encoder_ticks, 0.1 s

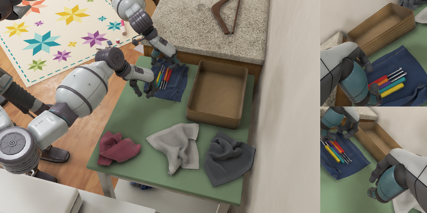R joints 104 36 -80 113 -133 73 -123, 718 16 105, 1 0 -100, 93 37 1, 13, tips 22 41 153, 30 75 154, 6 75 154. L joints 98 56 -76 111 46 -69 59, 764 229 69, -1 0 -100, -100 0 1, 19, tips 24 -29 133, 25 -84 135, 8 -55 93. Torso joints 401. Camera 1004 -855 1079, -16 63 -76, 97 23 -1
3229,2458,1135,3335,540,2880,646,13,22,41,153,30,75,154,6,75,154,3158,2680,1189,3309,2576,1258,2719,19,24,-29,133,25,-84,135,8,-55,93,401

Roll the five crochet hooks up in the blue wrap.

3229,2458,1135,3335,540,2880,646,13,22,42,153,29,75,154,6,74,154,3157,2680,1189,3307,2575,1260,2718,18,24,-31,132,25,-83,134,8,-55,92,401
